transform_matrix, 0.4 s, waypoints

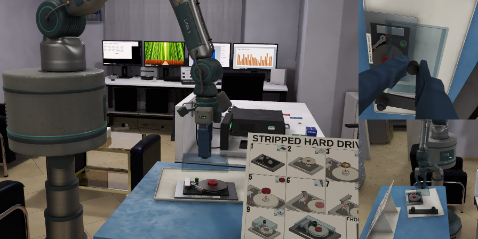R 420 -381 101, 1 0 -100, 52 85 0, 18. Base. Camera -5 -1391 450, 31 92 -22, 95 -32 1
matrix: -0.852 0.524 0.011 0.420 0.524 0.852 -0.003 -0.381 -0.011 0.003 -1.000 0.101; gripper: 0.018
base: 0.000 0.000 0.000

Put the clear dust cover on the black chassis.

matrix: -0.855 0.518 0.006 0.398 0.518 0.856 -0.008 -0.441 -0.009 -0.004 -1.000 0.085; gripper: 0.009
